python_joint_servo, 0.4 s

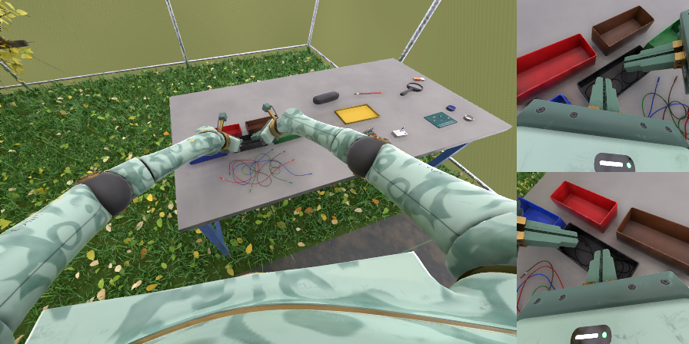R joints 65 13 -76 38 116 -40 136, 670 -68 888, 44 60 -67, 81 -58 1, 3. L joints 62 11 -79 56 54 -33 -153, 654 5 889, 61 -44 -66, -59 -81 -1, 3. Torso joints 394. Camera 119 -10 1420, 56 -8 -82, -13 -99 0
right.servo_j([1.141, 0.221, -1.323, 0.657, 2.022, -0.698, 2.370])
right.gripper.move(0.003)
left.servo_j([1.085, 0.195, -1.384, 0.975, 0.947, -0.568, -2.664])
left.gripper.move(0.003)
torso.move(0.394)

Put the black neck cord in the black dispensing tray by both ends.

right.servo_j([1.136, 0.217, -1.321, 0.651, 2.020, -0.695, 2.364])
right.gripper.move(0.000)
left.servo_j([1.083, 0.185, -1.384, 0.961, 0.941, -0.569, -2.659])
left.gripper.move(0.000)
